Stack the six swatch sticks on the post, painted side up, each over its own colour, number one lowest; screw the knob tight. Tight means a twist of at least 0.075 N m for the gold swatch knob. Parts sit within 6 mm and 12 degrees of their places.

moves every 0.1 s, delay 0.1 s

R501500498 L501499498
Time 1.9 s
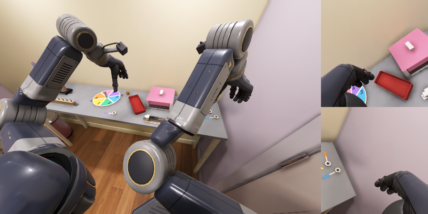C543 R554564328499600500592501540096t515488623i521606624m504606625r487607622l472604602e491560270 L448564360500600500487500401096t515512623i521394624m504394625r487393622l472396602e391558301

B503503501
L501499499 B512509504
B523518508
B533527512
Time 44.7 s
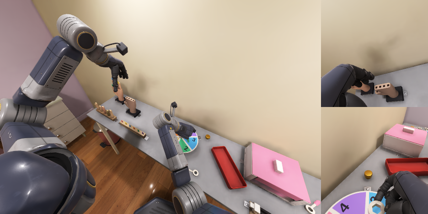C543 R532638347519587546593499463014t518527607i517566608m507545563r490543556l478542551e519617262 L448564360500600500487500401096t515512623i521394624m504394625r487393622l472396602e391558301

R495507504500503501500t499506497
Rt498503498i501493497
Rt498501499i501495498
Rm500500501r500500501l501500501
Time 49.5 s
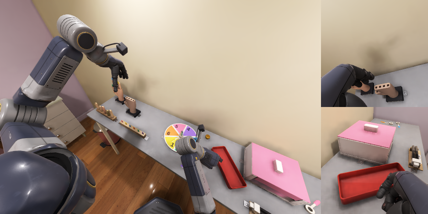C543 R564645308527586543584501446023t516520606i516574607m506544574r490540566l479539560e542635231 L448564360500600500487500401096t515512623i521394624m504394625r487393622l472396602e391559301

R538495462500504500500
R539496463500504499500
R540497463500504499500
R541498464500504500500
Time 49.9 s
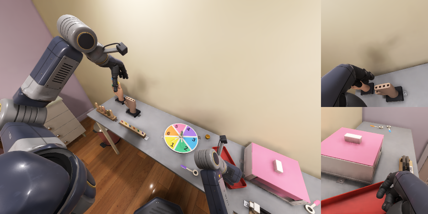C543 R581643292529587541581501441023t516520606i516574607m506544574r490540566l479539560e552635217 L448564360500600500487500401096t515512623i521394624m504394625r487393622l472396602e391559301

R542499466500504500500
R543500467500504500500
R543501467500504500500e510493471
R543501468500504500500e507492474
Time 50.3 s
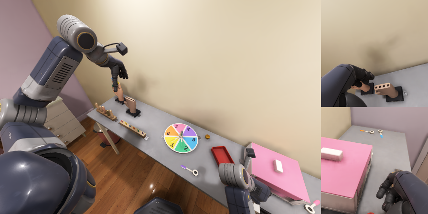C543 R600643277531587539577501437023t516520606i516574607m506544574r490540566l479539560e558632203 L448564360500600500487500401096t515512623i521394624m504394625r487393622l472396602e390559301

R544502469500504499500e501493478
R545502470500504499500e496494484
R545503470500504500500e493497491
R545504471500504500500e492500498
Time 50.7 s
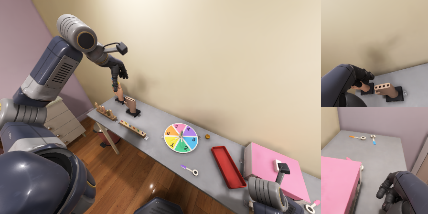C543 R619643265533587537574501432023t516520606i516574607m506544574r490540566l479539560e557630196 L448564361500600500487500401096t515512623i521394624m504394625r487393622l472396602e390558301

R546505472500504500500e493503506
R547504473500504499500e494506515
R547505474500504499500e496508524
R546507475500504500500e509504515
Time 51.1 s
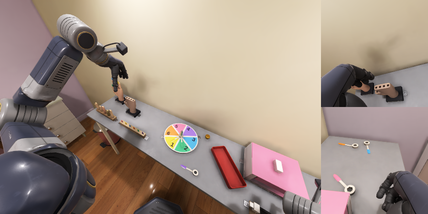C543 R640645253536587535569501428023t516520606i516574607m506544574r490540566l479539560e554632202 L448564361500600500487500401096t515512623i521394624m504394625r487393622l472396602e390558301

R546508476500504500500e527495495
R548507476499504499500e537489485
R548507476500504499500e538487485
R548508478500504500500
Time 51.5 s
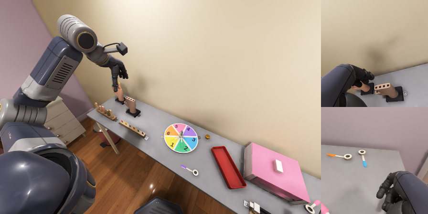C543 R661648242538587533565500424023t516520606i516574607m506544574r490540566l479539560e568628197 L448564361500600500487500401096t515512623i521394624m504394625r487393622l472396602e390559301

R548508479500504500500
R548508479500504500500
R548509479500504500500
R548510479500504499500
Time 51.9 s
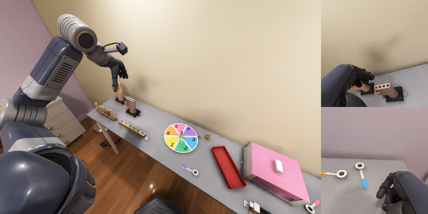C543 R682652233539587531561501421023t516520606i516574607m506544574r490540566l479539560e583620194 L448564361500600500487500401096t515512623i521394624m504394625r487393622l472396602e390558301

R547510480500504499500
R546510480500504500500
R542509482500503500500
R532506486499503500500
